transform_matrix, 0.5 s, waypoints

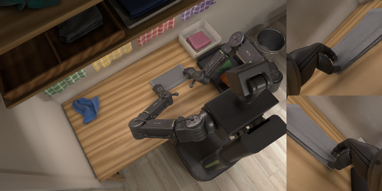R 464 -57 828, 17 1 -99, 98 5 17, 24, tips 12 20 105, 18 57 105, 3 57 106, -11 57 102, -23 59 92. L 470 161 829, 17 -2 -99, -98 9 -17, 25, tips 13 -20 105, 18 -58 105, 3 -59 105, -11 -59 103, -24 -60 92. Base. Camera -59 452 2288, 36 -11 -93, -52 -85 -10
right matrix: -0.046 0.984 0.171 0.464 0.999 0.045 0.008 -0.057 0.000 0.172 -0.985 0.828; gripper: 0.024; thumb: 0.012 0.020 0.105; index: 0.018 0.057 0.105; middle: 0.003 0.057 0.106; ring: -0.011 0.057 0.102; little: -0.023 0.059 0.092
left matrix: -0.090 -0.981 0.170 0.470 -0.996 0.089 -0.015 0.161 0.000 -0.170 -0.985 0.829; gripper: 0.025; thumb: 0.013 -0.020 0.105; index: 0.018 -0.058 0.105; middle: 0.003 -0.059 0.105; ring: -0.011 -0.059 0.103; little: -0.024 -0.060 0.092
base: 0.000 0.000 0.000

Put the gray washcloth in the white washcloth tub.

right matrix: -0.046 0.984 0.171 0.456 0.999 0.046 0.007 -0.057 -0.001 0.171 -0.985 0.829; gripper: 0.050; thumb: 0.013 0.008 0.105; index: 0.018 0.071 0.105; middle: 0.003 0.071 0.106; ring: -0.011 0.071 0.102; little: -0.023 0.073 0.092
left matrix: -0.091 -0.981 0.170 0.463 -0.996 0.090 -0.016 0.162 0.000 -0.170 -0.985 0.830; gripper: 0.050; thumb: 0.013 -0.008 0.105; index: 0.018 -0.070 0.105; middle: 0.003 -0.070 0.105; ring: -0.011 -0.071 0.103; little: -0.023 -0.073 0.092
